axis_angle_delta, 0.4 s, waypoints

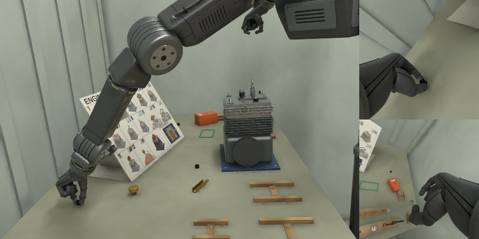R 450 -265 1138, 0 0 -100, 100 0 0, 14, tips 14 20 91, 14 57 92, 5 37 62, -8 34 56, -18 32 50. L 488 549 755, 0 0 -100, -93 -36 0, 2, tips 13 -29 105, 13 -50 106, 5 -37 54, -8 -33 49, -18 -34 44. Base. Camera -287 866 1184, 70 -66 -27, -70 -71 -8

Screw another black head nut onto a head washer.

right position: 0.0 0.0 0.0; gripper: 1.4; thumb: 0.0 0.0 0.0; middle: 0.0 0.0 0.0; little: 0.0 0.0 0.0
left position: -1.0 -3.3 5.8; rotation: -0.03 -0.04 -1.00 8.3; gripper: 0.1; thumb: 0.1 -0.9 -0.3; index: 0.2 0.9 -0.3; middle: 0.0 -0.1 -0.2; ring: 0.0 -0.1 -0.1; little: 0.0 0.0 -0.1
base: 0.0 0.0 0.0
